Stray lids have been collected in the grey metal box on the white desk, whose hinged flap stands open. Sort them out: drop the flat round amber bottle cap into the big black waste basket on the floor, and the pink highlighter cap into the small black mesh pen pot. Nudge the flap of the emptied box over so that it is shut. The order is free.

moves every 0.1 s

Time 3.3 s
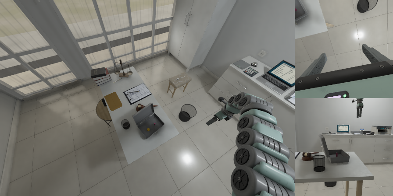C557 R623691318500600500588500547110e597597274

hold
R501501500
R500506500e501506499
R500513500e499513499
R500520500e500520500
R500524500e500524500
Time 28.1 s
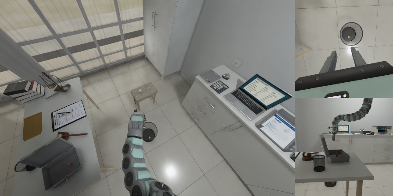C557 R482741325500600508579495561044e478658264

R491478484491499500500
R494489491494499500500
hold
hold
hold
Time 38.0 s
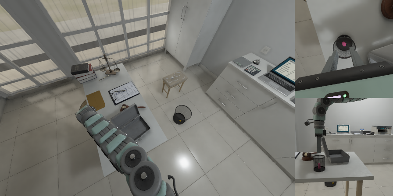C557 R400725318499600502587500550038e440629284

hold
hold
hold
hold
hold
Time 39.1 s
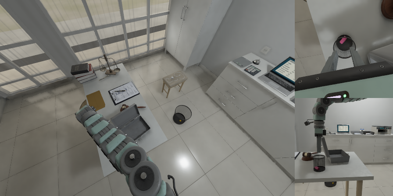C557 R399724318499600502587500550038e440629284

R498499513501502503500
R495497527502504507500
R494494543505506511500
R495492551507507513500
R501493548510504512500
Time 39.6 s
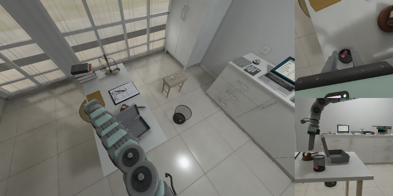C557 R398722337484598511590510543038e444626292

R507492539513501510500
R520495523513497505500e530544473
R531495513513494500500e525537465
R540495505508491495500e519522473
R543496500500490491500e514504493
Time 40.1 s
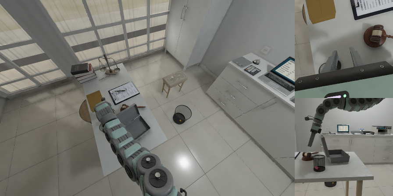C557 R412719345481595525585503553038e457641282

R541496502493491489500e512488518
R535495506490493490500e514473536
R531494504490495492500e514473534
R527491499493497495500e512486515
R522489491496498498500
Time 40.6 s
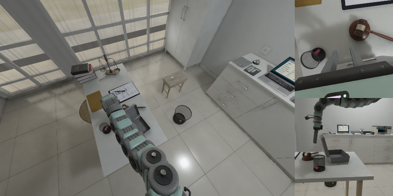C557 R429716346492599511579499561038e464634292

R519487484
R517484481
R516484478
R517486478
R518488477
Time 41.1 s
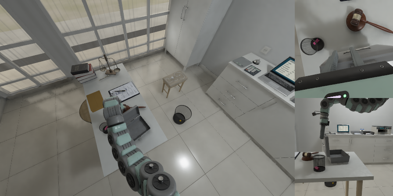C557 R438708336491599511579500562038e462640277

R518492476e492498472
R519495475e491493472
R520498475499500499500e491492472
R520502475e494499473
R519505477e497504477
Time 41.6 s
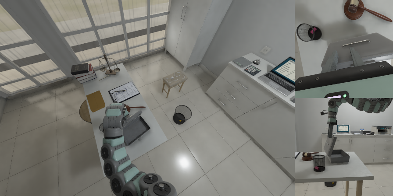C557 R449707323492599510579500562038e458639262

R517507480
R512506486
hold
R501500499
hold
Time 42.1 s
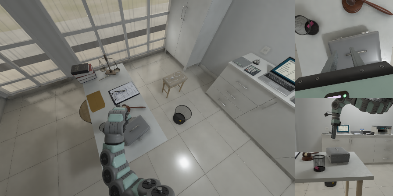C557 R453709318492599510579500562038e458641256

hold
R500488499503500501532
R501476498506500502500
R501473496507501502500
R502477496506501502500
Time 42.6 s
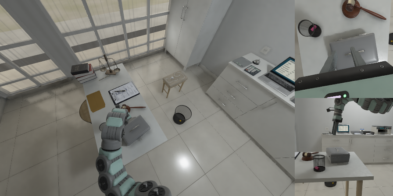C557 R453700317490598518579497561047e456639251

R501487497
R501496499501500500500
hold
hold
hold
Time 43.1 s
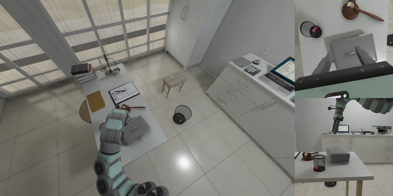C557 R453698316489597520579496561070e455638249

hold
hold
hold
hold
hold
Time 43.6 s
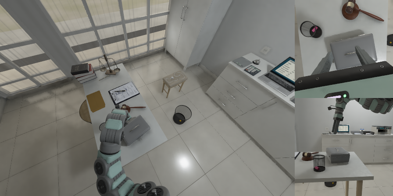C557 R453698316489597520579496561070e455638249

done
